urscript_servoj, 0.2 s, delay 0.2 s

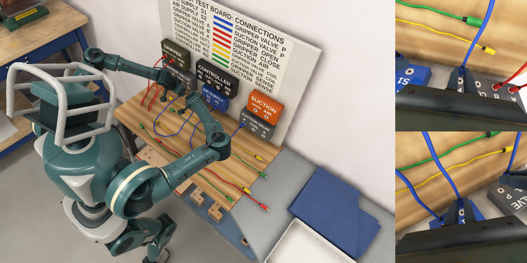R joints 87 16 -101 79 -116 49 -99, 612 13 80, 52 29 -81, 2 94 34, 13. L joints 97 29 -114 86 70 -55 66, 615 143 78, 50 -1 -87, 3 100 0, 13. Torso joints 405. Base. Camera -83 -589 1105, 44 39 -81, 65 -76 -1
servoj([1.5236, 0.2876, -1.7694, 1.3762, -2.0206, 0.8582, -1.7240]) # right
rq_move(226) # right
servoj([1.6985, 0.5038, -1.9919, 1.4952, 1.2136, -0.9521, 1.1544]) # left
rq_move(226) # left
set_torso([0.405])
set_base([0.000, 0.000, 0.0000])

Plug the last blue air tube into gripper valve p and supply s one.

servoj([1.5225, 0.2907, -1.7686, 1.3676, -2.0121, 0.8548, -1.7374]) # right
rq_move(254) # right
servoj([1.6981, 0.4979, -1.9873, 1.4721, 1.2408, -0.9589, 1.1253]) # left
rq_move(254) # left
set_base([0.000, 0.000, -0.0001])
